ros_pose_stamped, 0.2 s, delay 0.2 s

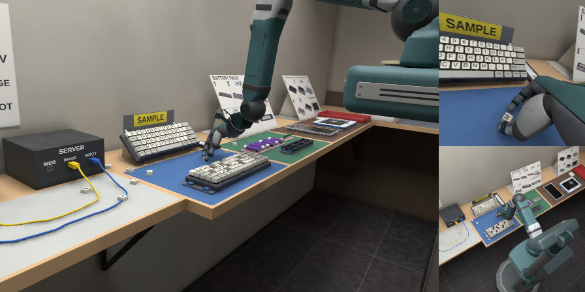R 613 -39 836, 29 35 -89, 79 -61 2, 13, tips 15 28 124, 16 67 125, 6 44 72. Camera -23 775 1138, 56 -79 -25, -80 -59 6
pose: {position: {x: 0.6129, y: -0.0385, z: 0.8362}, orientation: {x: -0.873, y: -0.429, z: -0.212, w: 0.095}}
gripper: {position: 0.0129}
thumb: {thumb_x: 0.0154, thumb_y: 0.0277, thumb_z: 0.1242}
index: {index_x: 0.0156, index_y: 0.0671, index_z: 0.1250}
middle: {middle_x: 0.0064, middle_y: 0.0441, middle_z: 0.0717}

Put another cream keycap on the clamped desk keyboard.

pose: {position: {x: 0.6133, y: -0.0355, z: 0.8380}, orientation: {x: -0.733, y: -0.681, z: 0.000, w: -0.007}}
gripper: {position: 0.0152}
thumb: {thumb_x: 0.0155, thumb_y: 0.0259, thumb_z: 0.1242}
index: {index_x: 0.0154, index_y: 0.0679, index_z: 0.1250}
middle: {middle_x: 0.0064, middle_y: 0.0441, middle_z: 0.0733}
